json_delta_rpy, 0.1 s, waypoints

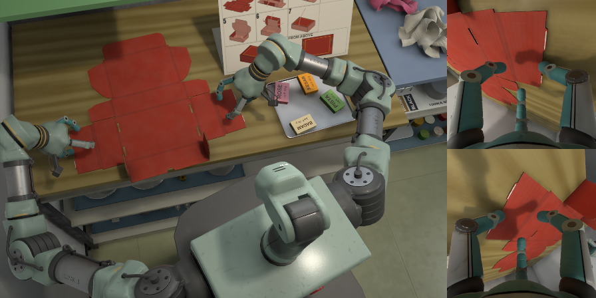R 481 -172 34, 4 49 -87, 8 87 49, 62, tips 0 -40 147, 33 19 147, -33 19 147. L 574 268 34, 14 -47 -87, -23 84 -49, 61, tips 0 40 146, 32 -19 147, -33 -19 147. Base. Camera -37 176 1116, 34 -22 -91, -47 -88 4

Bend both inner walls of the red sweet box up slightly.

{"right": {"position": {"x": 0.5, "y": 6.9, "z": -4.1}, "rotation": {"roll": 0.7, "pitch": 0.0, "yaw": 0.4}, "grip": 0.42, "thumb": {"thumb_x": 0.0, "thumb_y": 1.7, "thumb_z": -0.4}, "index": {"index_x": -0.1, "index_y": -0.3, "index_z": 0.4}, "middle": {"middle_x": -0.8, "middle_y": -0.1, "middle_z": 0.3}}, "left": {"position": {"x": -2.6, "y": -7.8, "z": -4.7}, "rotation": {"roll": -0.9, "pitch": 0.8, "yaw": -0.1}, "grip": 0.42, "thumb": {"thumb_x": 0.0, "thumb_y": -1.5, "thumb_z": 0.0}, "index": {"index_x": 0.4, "index_y": -0.4, "index_z": 0.4}, "middle": {"middle_x": -0.6, "middle_y": -0.4, "middle_z": 0.4}}, "base": {"forward": -0.4, "left": 0.4, "turn_left": 0.0}}
